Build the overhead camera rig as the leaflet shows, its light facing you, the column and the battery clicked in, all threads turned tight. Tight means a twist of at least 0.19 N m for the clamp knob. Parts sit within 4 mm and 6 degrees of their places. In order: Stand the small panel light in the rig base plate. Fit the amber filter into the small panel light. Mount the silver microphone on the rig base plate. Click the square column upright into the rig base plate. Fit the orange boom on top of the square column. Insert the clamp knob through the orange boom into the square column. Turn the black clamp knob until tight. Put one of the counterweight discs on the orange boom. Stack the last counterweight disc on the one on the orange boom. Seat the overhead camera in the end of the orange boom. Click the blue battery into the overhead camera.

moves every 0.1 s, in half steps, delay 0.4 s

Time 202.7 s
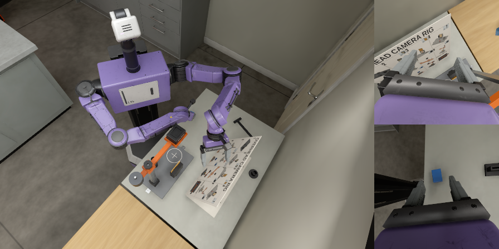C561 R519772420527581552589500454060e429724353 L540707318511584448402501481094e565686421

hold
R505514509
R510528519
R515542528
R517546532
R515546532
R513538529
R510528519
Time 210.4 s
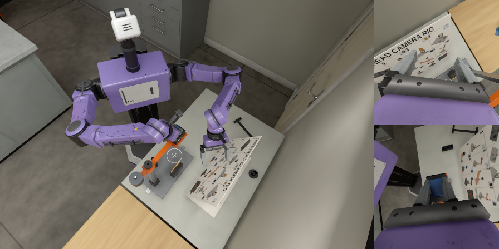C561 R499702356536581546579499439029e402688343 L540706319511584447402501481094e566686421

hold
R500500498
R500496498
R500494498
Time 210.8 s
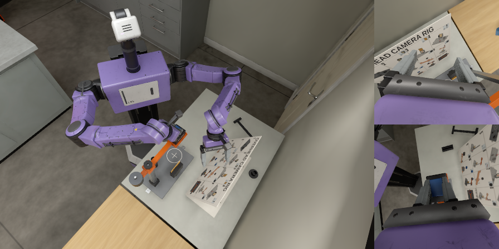C561 R499701356536581546579500439029e402688343 L540707318510584448402501481094e565686421

R498492498
L500500500
R498496500
R498500500
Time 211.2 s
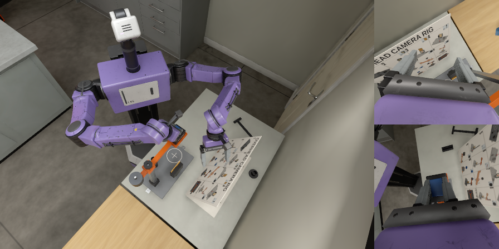C561 R499701356536581546579500439029e402688343 L540707318510584447402501481094e565686421

R498504500
hold
R498504500
hold
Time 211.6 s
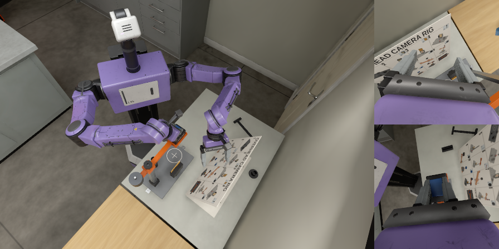C561 R499700356536581546579499439029e402687343 L540707318510584447402501481094e565686421

hold
R498502498
hold
hold
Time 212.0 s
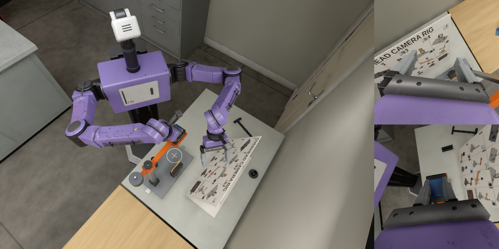C561 R499701356536581546579499439029e402687343 L540707318510584447402501481094e565686421

R500502500498500502521
hold
R500500500
hold
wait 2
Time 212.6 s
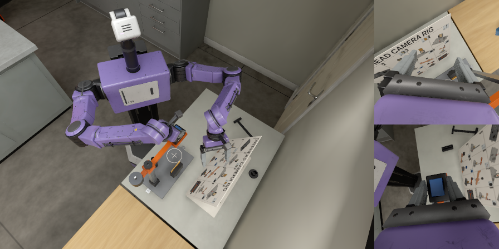C561 R499701356536581546579500439050e402688343 L540707318511584448402501481094e565686421

hold
R489478487
R478456476500502500500
R461440468500512500500
R449442471500524502500
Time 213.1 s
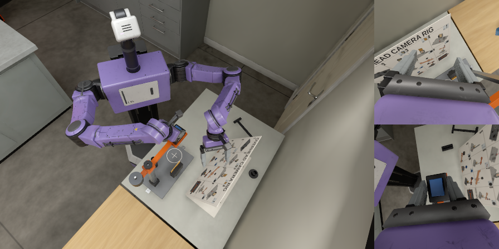C561 R499701356536581546579499439050e402687343 L540707318510584447402501481094e565686421

R444458479500536502500
R447478489500542504500
R454494498502544504500
R458500502502544504540
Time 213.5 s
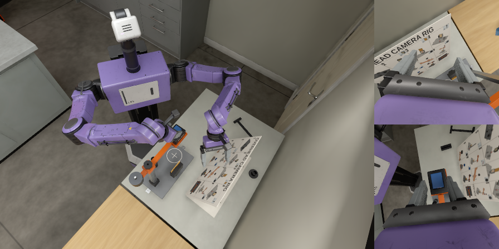C561 R495694351537582544577500436050e400684344 L540707318510584447402500481094e565686421

R460502502502544504540
R460502502499544506540
R458502502499544506514
R458500502500544504500
